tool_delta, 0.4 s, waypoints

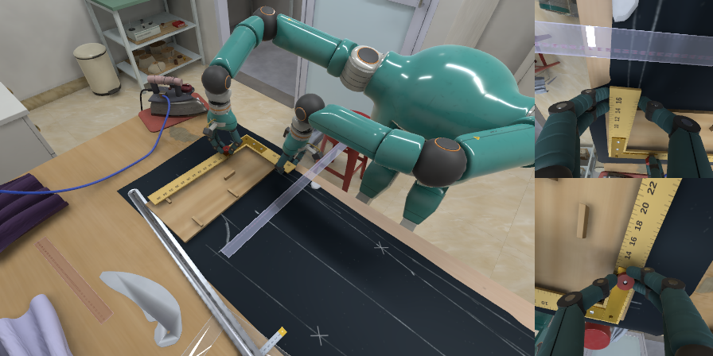R -131 629 682, 0 100 -1, -92 0 39, 15, tips 0 -17 145, 12 11 146, -12 19 147. L 58 646 624, -18 97 14, -65 -1 -76, 37, tips 0 28 145, 12 -26 146, -12 -27 146. Base. Camera 672, 0 75 66, 100 0 0

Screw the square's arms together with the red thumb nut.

R500500497500500488523t500485500i500517500m500514500 L500500498500500500518t500511500i500489500m500489500 B500500500
